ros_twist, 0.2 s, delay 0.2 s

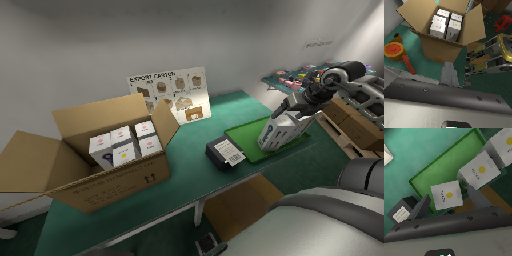R 316 -558 196, 34 -16 -93, -44 -90 0, 90. L 423 396 275, 4 -82 -58, -100 -5 0, 0. Base. Head -26 44. Camera 114 -35 522, 65 -31 -69, -43 -90 0

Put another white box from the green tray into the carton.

right_twist: {linear: {x: 0.002, y: 0.003, z: -0.036}, angular: {x: -0.01, y: 0.03, z: 0.01}}
right_gripper: {position: 0.087}
left_twist: {linear: {x: 0.000, y: 0.000, z: 0.000}, angular: {x: 0.00, y: 0.00, z: 0.00}}
left_gripper: {position: 0.000}
cmd_vel: {linear: {x: 0.000, y: 0.000}, angular: {z: 0.00}}
head: {pan: 0.00, tilt: 0.00}
